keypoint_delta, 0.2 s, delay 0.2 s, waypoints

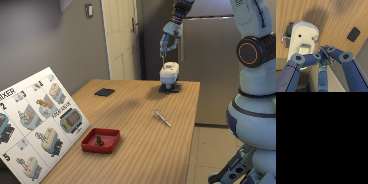R 116 322 1340, -38 93 0, -84 -34 43, 0, tips 0 0 142, 9 0 146, -4 4 143. Base. Camera 550, -3 37 93, 100 7 0

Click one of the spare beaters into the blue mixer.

R500521500514505493487494507t500511493i472490480m518487485 B499500500
